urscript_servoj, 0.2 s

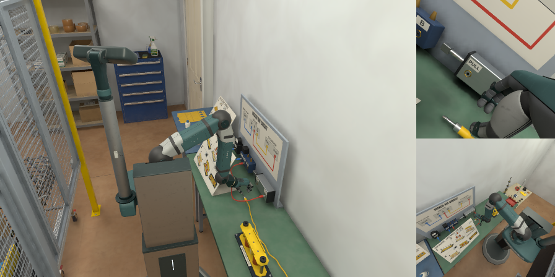R joints 81 59 125 -56 7, 159 -476 79, 12 -24 -96, 6 -97 25, 25, tips 15 27 124, 24 67 125, 6 67 125. Torso joints 800. Base. Camera -1068 7 1234, 84 -18 -52, -21 -98 0
servoj([1.4057, 1.0315, 2.1843, -0.9796, 0.1264])
rq_move(188)
set_thumb([0.015, 0.027, 0.124])
set_index([0.024, 0.067, 0.125])
set_middle([0.006, 0.067, 0.125])
set_torso([0.800])
set_base([0.000, 0.000, 0.0000])

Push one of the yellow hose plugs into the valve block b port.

servoj([1.4084, 1.0521, 2.0876, -0.7667, 0.1271])
rq_move(187)
set_base([0.000, 0.000, -0.0003])
